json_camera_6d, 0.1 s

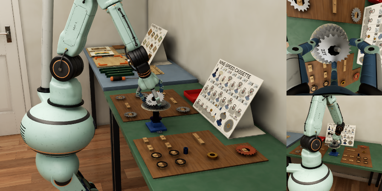R 54 11 1665, 30 70 65, 94 -12 -30, 88, tips 0 -53 147, 45 26 147, -45 26 147. Base. Camera 718, -1 -94 -33
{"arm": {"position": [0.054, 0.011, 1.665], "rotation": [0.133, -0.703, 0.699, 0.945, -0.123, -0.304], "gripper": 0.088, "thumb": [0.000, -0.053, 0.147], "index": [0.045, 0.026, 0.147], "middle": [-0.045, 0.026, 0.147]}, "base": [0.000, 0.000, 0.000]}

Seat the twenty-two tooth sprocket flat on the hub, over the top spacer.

{"arm": {"position": [0.054, 0.010, 1.665], "rotation": [0.133, -0.703, 0.699, 0.945, -0.123, -0.303], "gripper": 0.073, "thumb": [0.000, -0.051, 0.147], "index": [0.040, 0.023, 0.147], "middle": [-0.041, 0.023, 0.147]}, "base": [0.000, 0.000, 0.000]}
